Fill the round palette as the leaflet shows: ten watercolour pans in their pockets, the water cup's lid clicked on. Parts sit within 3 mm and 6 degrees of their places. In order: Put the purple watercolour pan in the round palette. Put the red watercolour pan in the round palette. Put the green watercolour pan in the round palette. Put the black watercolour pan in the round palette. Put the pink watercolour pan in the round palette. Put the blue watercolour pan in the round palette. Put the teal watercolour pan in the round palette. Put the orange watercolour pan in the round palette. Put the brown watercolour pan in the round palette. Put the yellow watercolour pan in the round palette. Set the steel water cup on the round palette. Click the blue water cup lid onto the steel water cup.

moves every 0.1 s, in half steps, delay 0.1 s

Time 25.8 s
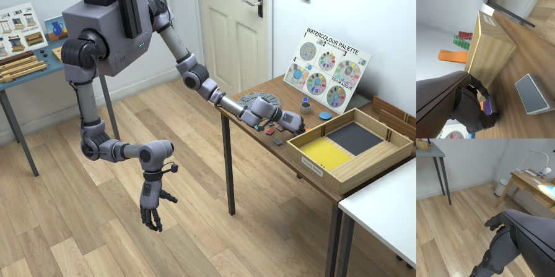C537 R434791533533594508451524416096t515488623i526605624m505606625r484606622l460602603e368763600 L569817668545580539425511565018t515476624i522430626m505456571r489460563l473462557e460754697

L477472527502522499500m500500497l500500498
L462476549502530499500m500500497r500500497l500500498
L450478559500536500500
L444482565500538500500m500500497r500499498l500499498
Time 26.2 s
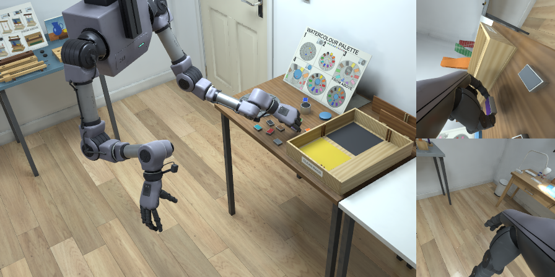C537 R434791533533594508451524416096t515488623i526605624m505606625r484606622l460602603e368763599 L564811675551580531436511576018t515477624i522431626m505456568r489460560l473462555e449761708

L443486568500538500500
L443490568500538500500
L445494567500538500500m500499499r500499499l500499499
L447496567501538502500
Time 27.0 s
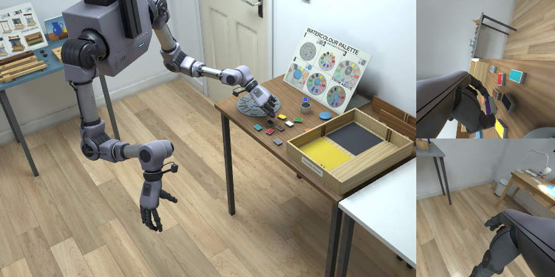C537 R434791533533594508451524416096t515488623i526605624m505606625r484606622l460602603e368763599 L540808700561580500486511598018t514477624i522431626m505455565r488458558l472461552e436755758

L446512571498538501500
L452516565501536502500
L460516558501534502500
L469516546501526502500
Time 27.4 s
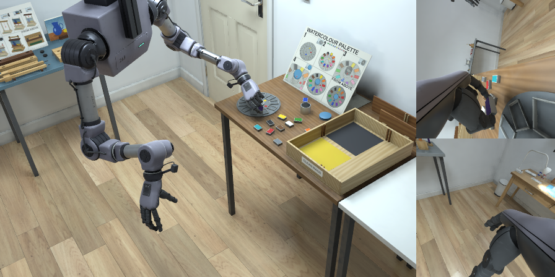C537 R434791533533594508451524416096t515488623i526605624m505606625r484606622l460602603e368763600 L529810712558580484512511599018t514477624i522431626m505455565r488458558l472461552e440739778

L482514534501516502500
L490512520501510502500
L496510512
hold
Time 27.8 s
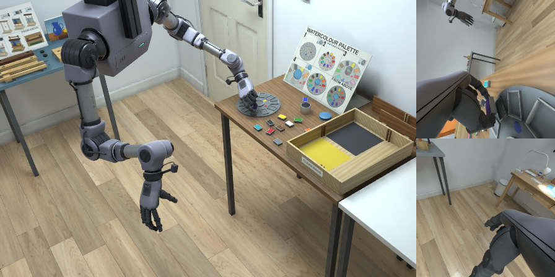C537 R434791533533594508451524416096t515488623i526605624m505606625r484606622l460602603e368763600 L525812718556580477523511597018t514477624i522431626m505455565r488458558l472461552e442735781

hold
L500500500
hold
hold
L501504502498498501500
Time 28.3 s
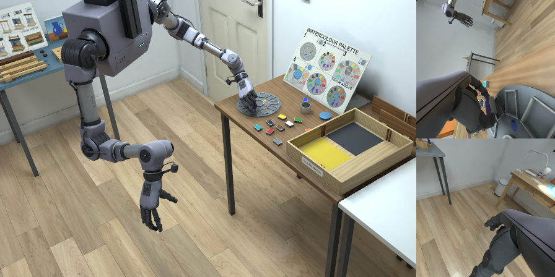C537 R434791533533594508451524416096t515488623i526605624m505606625r484606622l460602603e368763600 L525813718556580478523511597018t514477624i522431626m505455565r488458558l472461552e442735781

L501508502
L501510502499496503500
L501512502499496503500
L501512502498498501500
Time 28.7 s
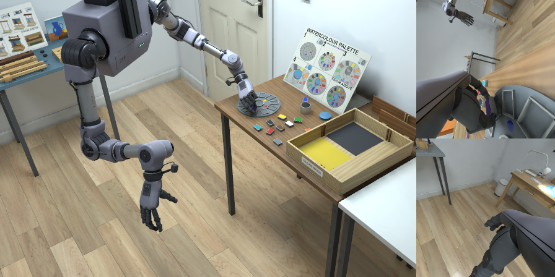C537 R434791533533594508451524416096t515488623i526605624m505606625r484606622l460602603e368763600 L525815719555580478521512597018t514477624i522431626m505455565r488458558l472461552e442736780

L500510500
L500506500
Lt502493499i499508498
hold
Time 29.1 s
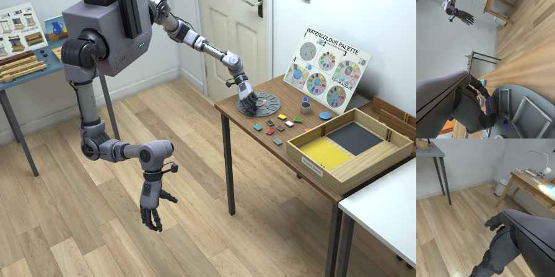C537 R434791533533594508451524416096t515488623i526605624m505606625r484606622l460602603e368763600 L525816718555580477521513597018t514477624i522431626m505455565r488458558l472461552e442737779

hold
hold
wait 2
L499502503
hold
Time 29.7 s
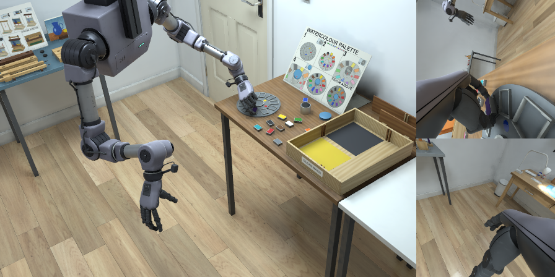C537 R434791533533594508451524416096t515488623i526605624m505606625r484606622l460602603e368763600 L525816719555580477521513597019t514477624i522431625m505455565r488458558l472461552e442737779

hold
L498500501t503493499
Lt501497500i499503500
L500500500t500501500i500499500
hold
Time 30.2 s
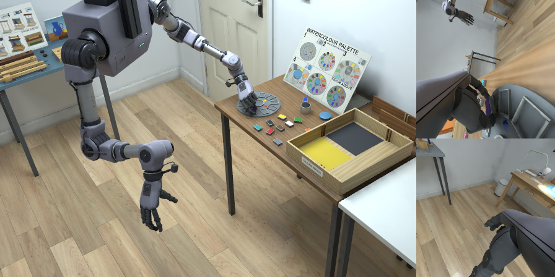C537 R434791533533594508451524416096t515488623i526605624m505606625r484606622l460602603e368763600 L525816719555580477521513597019t514477624i523430626m505455565r488458558l472461552e441737779

Lt500501500
Lt500501500i500499500
Lt500502500i500498500
L500496500t501507500i501494500m500500502r500500501l500500501
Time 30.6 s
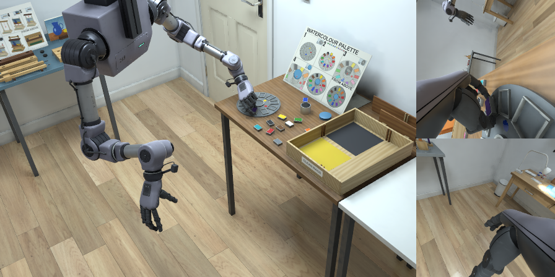C537 R434791533533594508451524416096t515488623i526605624m505606625r484606622l460602603e368763600 L525816719555580477521513597021t514478624i523429626m505455565r488458558l472461552e441737779

L500484500t501509500i501492500m500501505r500501504l500501504
L501470497m500500506r500501505l500501505
L509464482500508500500m500500506r500501505
L516466461500516500500t500501500m500500505r500501505l500501503
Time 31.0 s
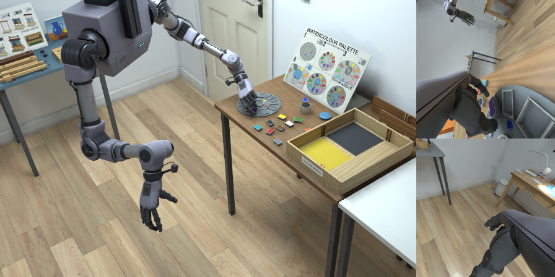C537 R434791533533594508451524416096t515488623i526605624m505606625r484606622l460602603e368763600 L525812718555580477521513597033t515487624i523421626m505456570r489459562l473462556e443734782

L526474428502520499500l500501502
L532484407502522499500
L538494394500526500500l500500501
L539504398500526500500
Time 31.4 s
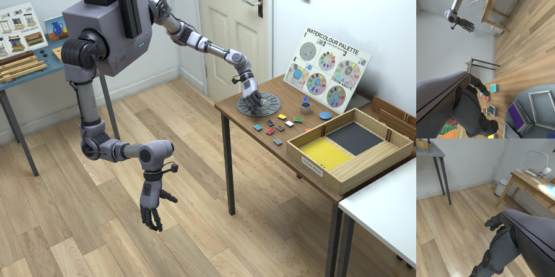C537 R434791533533594507451524416096t515488623i526605624m505606625r484606622l460602603e368763600 L530807703551580470536512593034t515487624i523420626m505456574r489460566l473463559e448746767

L537514405502524499500
L530524414502522499500
L524530433502516499500
L516532454502512499500
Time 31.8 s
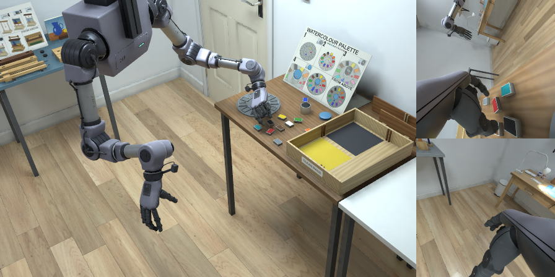C537 R434791533533594507451524416096t515488623i526605624m505606625r484606622l460602603e368763600 L537810685546580462550512586034t515487624i523420626m505456574r489460566l473462559e455754748

L507522477
L502508489
hold
L502500499
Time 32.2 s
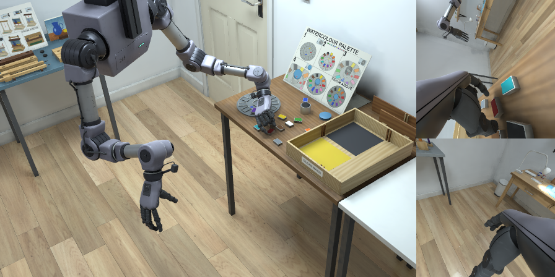C537 R434791533533594508451524416096t515488623i526605624m505606625r484606622l460602603e368763600 L539815678544580460554511583034t515487624i523420626m505456574r489460566l473462559e459755738

hold
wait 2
L499510498t500497500i500503500
L499520498499500503500t500495500i499505500
L501520497
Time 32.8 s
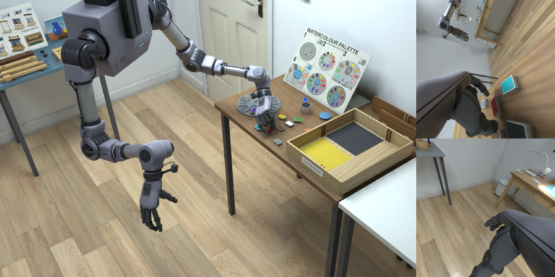C537 R434791533533594508451524416096t515488623i526605624m505606625r484606622l460602603e368763600 L539816678544581461554511583032t515486624i523422626m505456574r489460566l473462559e460755737

L502514499500500500500t500496500i500505500
Lt500496500i500505500
Lt500496500i500505500
Lt500496500i499505500
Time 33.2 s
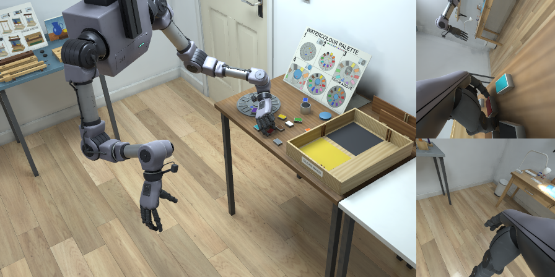C537 R434791533533594508451524416096t515488623i526605624m505606625r484606622l460602603e368763600 L540819678544581460554512583024t515481624i523428626m505456574r489460566l473462559e461755736

Lt500496500i499505500
Lt500495500i499505500
Lt501497499i500503499
Lt501493499i500507498m500500497r500500497l500500498
L500498500
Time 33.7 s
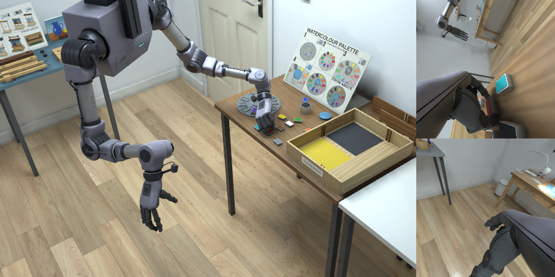C537 R434791533533594508451524416096t515488623i526605624m505606625r484606622l460602603e368763600 L540819678544581460554511583020t515479625i522431626m505456574r489460566l473462559e461755736

L500484500t500491498i499508498m500500497r500500497l500500497
L499472503500498500500m500500497r500500497
L501470508500488500500m500500497l500500498
L501476515500478500500t502493499m500500497r500500497l500500498
